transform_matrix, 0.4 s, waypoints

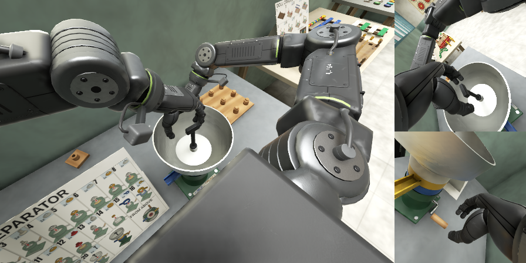R 418 -297 961, 0 0 -100, 0 100 0, 36, tips 13 15 105, 20 63 105, 5 64 105, -9 34 55, -18 33 50. L 275 -168 1132, 0 -1 -100, 13 99 -1, 52, tips 12 -7 105, 20 -71 105, 5 -71 105, -9 -34 53, -18 -33 47. Base. Head -42 55. Camera 107 -52 1409, 42 -38 -82, -67 -74 0
right matrix: -1.000 -0.003 0.000 0.418 -0.003 1.000 0.001 -0.297 0.000 0.001 -1.000 0.961; gripper: 0.036; thumb: 0.013 0.015 0.105; index: 0.020 0.063 0.105; middle: 0.005 0.064 0.105; ring: -0.009 0.034 0.055; little: -0.018 0.033 0.050
left matrix: -0.991 0.133 -0.004 0.275 0.134 0.991 -0.013 -0.168 0.002 -0.013 -1.000 1.132; gripper: 0.052; thumb: 0.012 -0.007 0.105; index: 0.020 -0.071 0.105; middle: 0.005 -0.071 0.105; ring: -0.009 -0.034 0.053; little: -0.018 -0.033 0.047
base: 0.000 0.000 0.000
head: -0.736 0.961

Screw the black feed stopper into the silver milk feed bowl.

right matrix: -1.000 -0.003 0.000 0.418 -0.003 1.000 0.000 -0.297 0.000 0.000 -1.000 0.961; thumb: 0.013 0.014 0.105; little: -0.017 0.033 0.050
left matrix: -0.938 0.346 0.002 0.241 0.346 0.938 0.000 -0.086 -0.002 0.001 -1.000 1.118; thumb: 0.013 -0.007 0.105; index: 0.020 -0.072 0.105; middle: 0.005 -0.072 0.105; ring: -0.009 -0.034 0.055; little: -0.018 -0.032 0.050
